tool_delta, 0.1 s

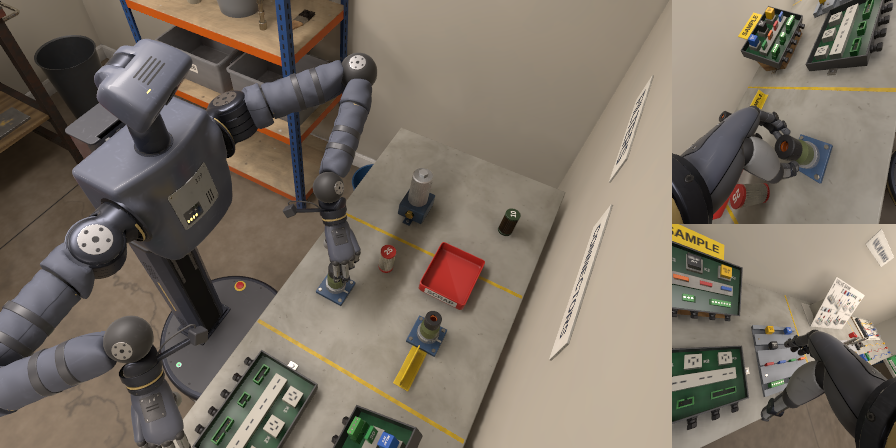R -275 903 195, 0 100 0, 35 0 -94, 96, tips 15 -12 123, 21 106 124, 4 106 125, -13 107 122, -28 104 102. L 3 1034 611, 0 100 0, -31 0 95, 43, tips 15 -18 125, 24 -76 125, 6 -76 125, -10 -40 66, -21 -39 60. Base. Camera 1141, 0 81 59, 100 0 0

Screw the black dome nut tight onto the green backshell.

R499500500 L500499500500500455499t500500500i500500500m500500500r500500500l500500500 B500500500
